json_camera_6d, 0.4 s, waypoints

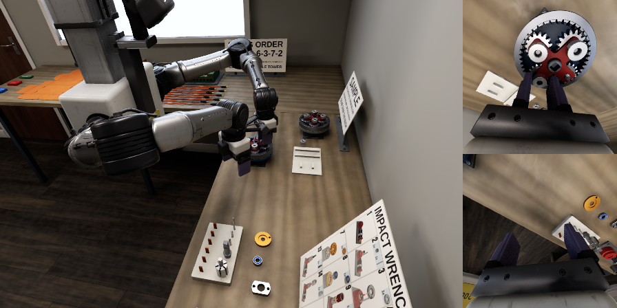R 14 28 859, 8 79 61, 54 48 -69, 79. L 133 -61 1097, 8 79 61, -33 -56 76, 29. Base. Camera 727, -8 -79 -61
{"right": {"position": [0.014, 0.028, 0.859], "rotation": [0.838, -0.384, 0.387, 0.540, 0.484, -0.689], "gripper": 0.079}, "left": {"position": [0.133, -0.061, 1.097], "rotation": [-0.942, 0.259, -0.213, -0.326, -0.559, 0.762], "gripper": 0.029}, "base": [0.000, 0.000, 0.000]}

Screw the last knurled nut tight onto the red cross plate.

{"right": {"position": [0.014, 0.028, 0.859], "rotation": [0.838, -0.384, 0.387, 0.540, 0.484, -0.689], "gripper": 0.079}, "left": {"position": [0.196, -0.104, 1.102], "rotation": [-0.660, 0.500, -0.562, -0.748, -0.359, 0.558], "gripper": 0.033}, "base": [0.000, 0.000, 0.000]}
